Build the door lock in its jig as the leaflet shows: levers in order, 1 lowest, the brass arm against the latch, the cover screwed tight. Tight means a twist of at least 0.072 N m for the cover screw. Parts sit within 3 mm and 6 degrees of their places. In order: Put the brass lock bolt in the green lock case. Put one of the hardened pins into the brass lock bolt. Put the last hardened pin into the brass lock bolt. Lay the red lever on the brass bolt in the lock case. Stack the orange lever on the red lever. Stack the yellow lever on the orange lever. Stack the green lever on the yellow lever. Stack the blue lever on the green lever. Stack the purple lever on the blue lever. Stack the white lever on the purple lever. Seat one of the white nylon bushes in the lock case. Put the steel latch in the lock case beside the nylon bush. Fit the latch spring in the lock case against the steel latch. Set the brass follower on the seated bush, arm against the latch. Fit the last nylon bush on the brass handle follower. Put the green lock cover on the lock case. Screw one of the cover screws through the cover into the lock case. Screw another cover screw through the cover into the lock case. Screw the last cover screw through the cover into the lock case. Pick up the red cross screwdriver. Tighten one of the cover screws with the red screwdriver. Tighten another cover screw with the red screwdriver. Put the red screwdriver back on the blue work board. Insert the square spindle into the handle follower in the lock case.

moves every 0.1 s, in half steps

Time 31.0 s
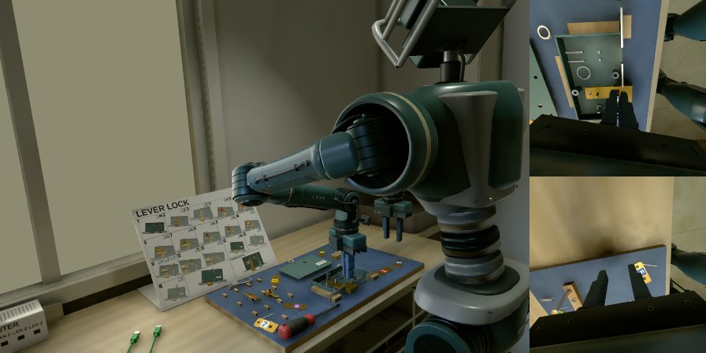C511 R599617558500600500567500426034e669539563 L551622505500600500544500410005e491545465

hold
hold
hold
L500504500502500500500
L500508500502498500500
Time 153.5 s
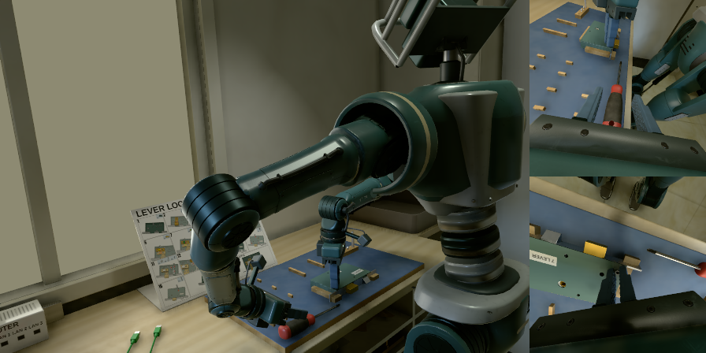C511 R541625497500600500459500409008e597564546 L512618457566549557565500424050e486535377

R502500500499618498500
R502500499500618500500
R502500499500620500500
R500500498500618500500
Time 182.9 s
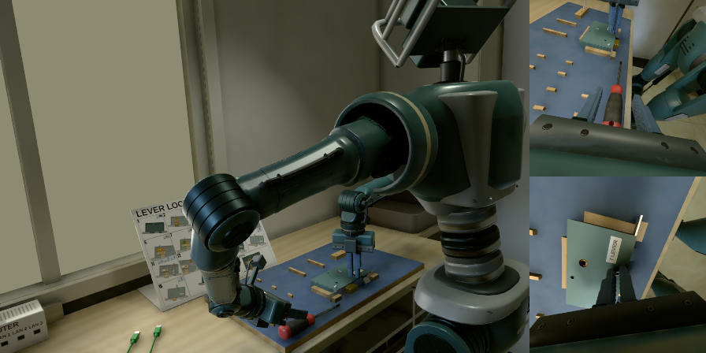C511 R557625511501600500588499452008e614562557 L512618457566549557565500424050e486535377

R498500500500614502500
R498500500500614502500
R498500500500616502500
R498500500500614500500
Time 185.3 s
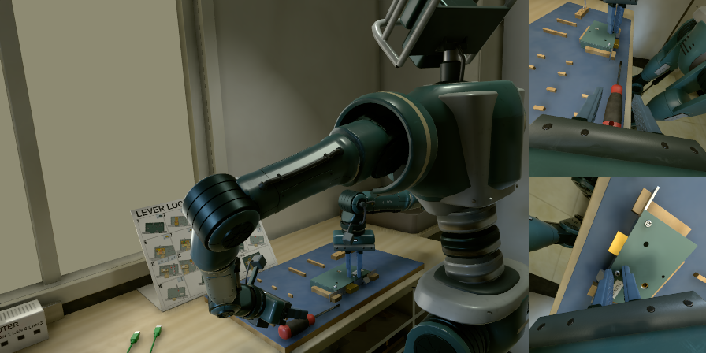C511 R557625511500600501400500502016e622577547 L512618457566549557565500424050e486535377

R500500500500380500500
R500500498500378500500
R500498500500378500500
R500498500500380498500
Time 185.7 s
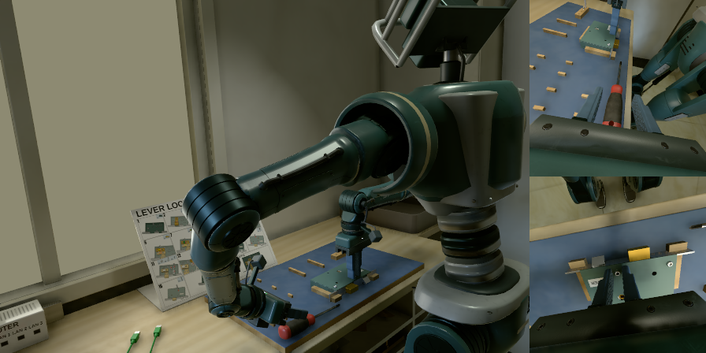C511 R557625511500600501435500424016e618569553 L512618457566549557565500424050e486535377

R500500500500380498500
R500500500500380500500
R500500500500378500500
R500498500500378500500
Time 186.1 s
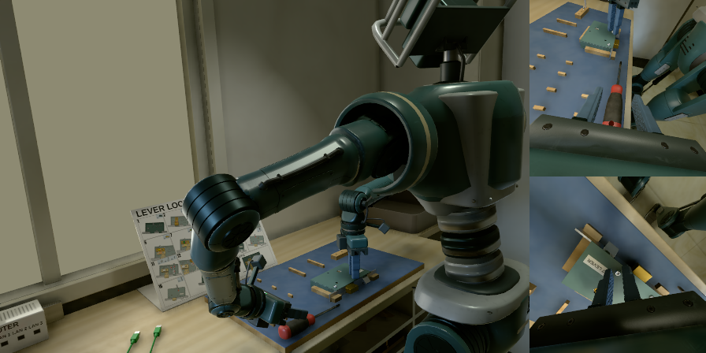C511 R557625511500600501518501402016e613560558 L512618457566549557565500424050e486535377

R500498500500380500500
R500500500498378500500
R500500500499378498500
R500500500500380500500
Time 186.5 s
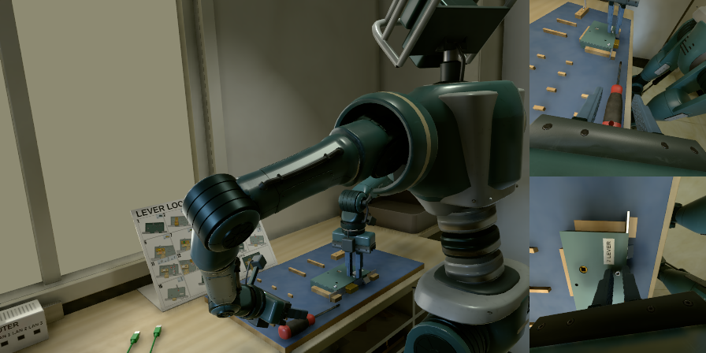C511 R557625511501600500588500452016e609552561 L512618457566549557565500424050e486535377

R500498500500380500500
R500498500500378500500
R500500500500378500500
R500502500500380500500
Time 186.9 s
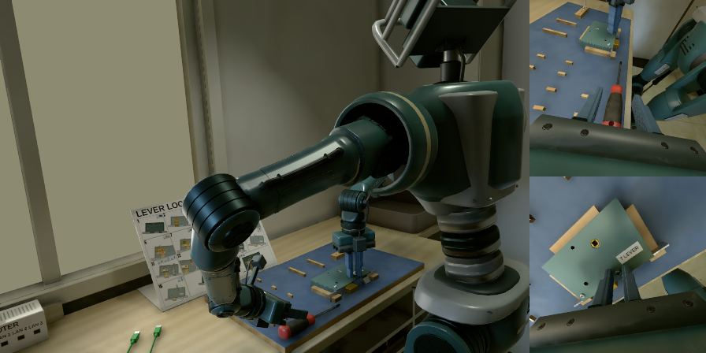C511 R556625511500600500593500538016e605545562 L512618457566549557565500424050e486535377

R500500500500380500500
R500498500500378500500
R500500500500378500500
R500500500500380498500
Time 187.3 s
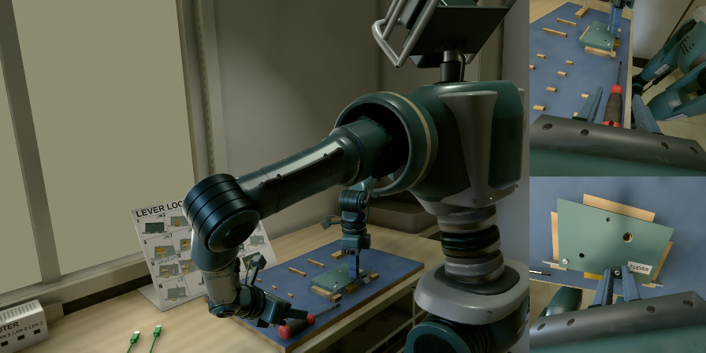C511 R556625511500600500530500596016e600538562 L512618457566549557565500424050e486535377

R500500500500388498500
R500500500500428500500
R500500500
hold
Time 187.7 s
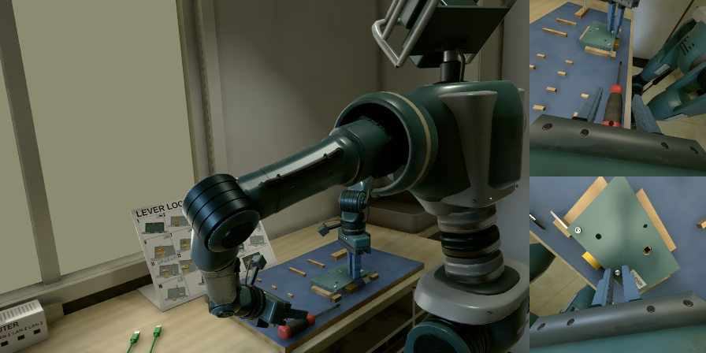C511 R556625511500600500476500597016e597534561 L512618457566549557565500424050e486535377

hold
R500500500500550500484
R500500500500600500500
R500500500500620500500
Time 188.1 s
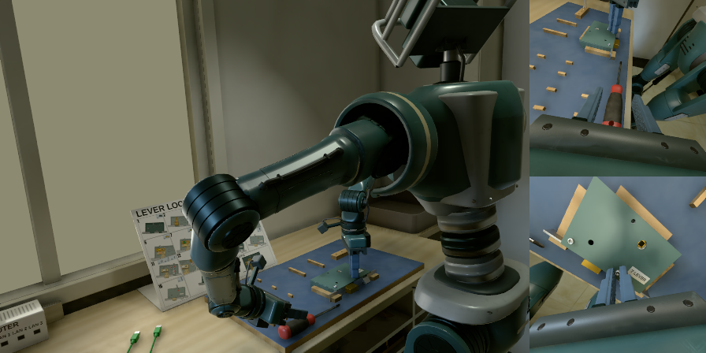C511 R556625511500600500511500599008e599536561 L512618457566549557565500424050e486535377

R500500500500622500500e518528502
R500500500500620500500
R500500500500622500500
R500500500500620500500
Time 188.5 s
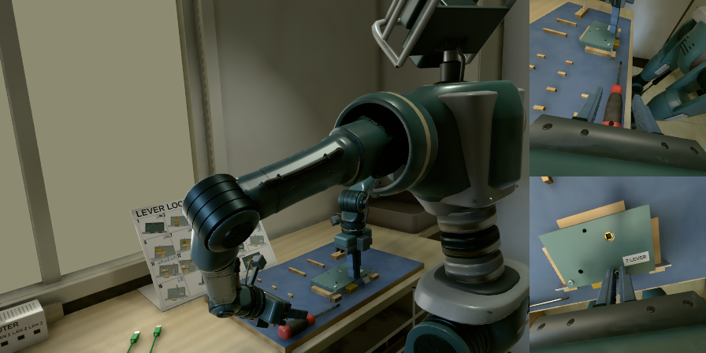C511 R556625511501600500584499554007e603543562 L512618457566549557565500424050e486535377

R500500500500620500500
R500500500500622500500
R500500500500622500500
R500500500500622500500
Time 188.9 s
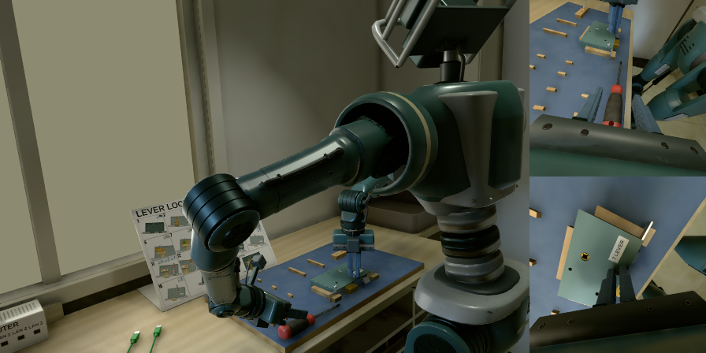C511 R556625511501600500595499469007e608551561 L512618457566549557565500424050e486535377

R500500500500620502500e518530492
R500500500500622502500
R500500500500622500500
R500500500500620500500
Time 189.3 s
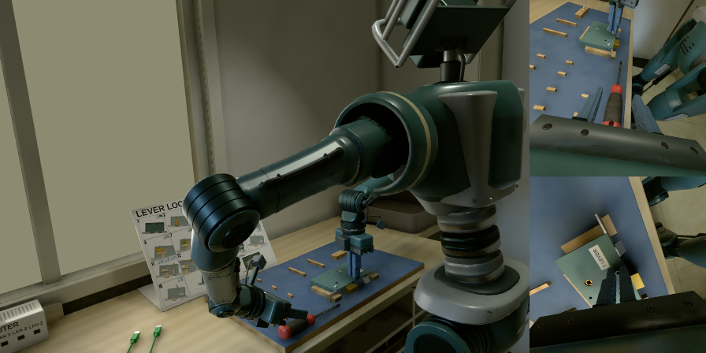C511 R557625511500600500536500407007e612558559 L512618457566549557565500424050e486535377

R498500500500620500500
R498500500500622500500
R498500500500622500500
R498500500500622502500
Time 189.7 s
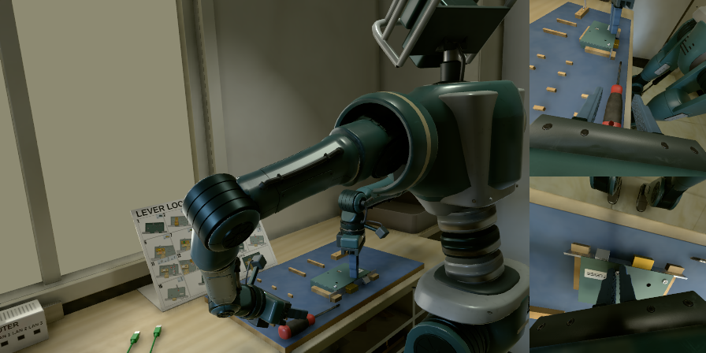C511 R557625511501600500450501413007e617567555 L512618457566549557565500424050e486535377

R498500500500622502500
R498500500500622502500e517534475
R498500500500622500500
R498500500500622500500
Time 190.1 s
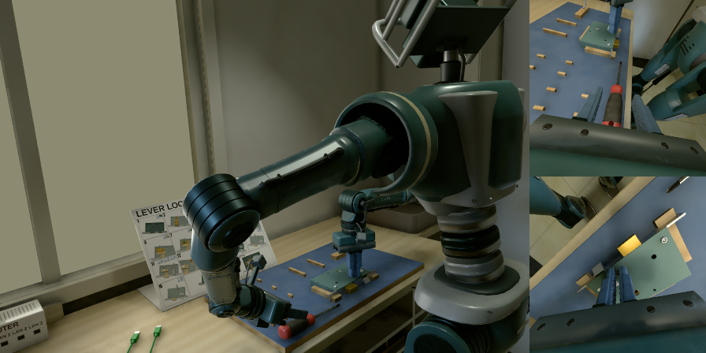C511 R557625511501600501401501484007e620575549 L512618457566549557565500424050e486535377

R498500500500622502500
R498500500500620502500
R498500500500614502510
R498500500500572500508
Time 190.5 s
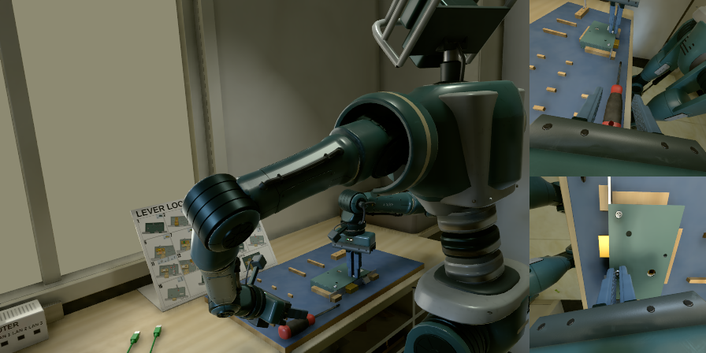C511 R557625511501600501418500558007e624583540 L512618457566549557565500424050e486535377

R500502500498528500500
hold
R500500500500492500500
R500500500502452500500
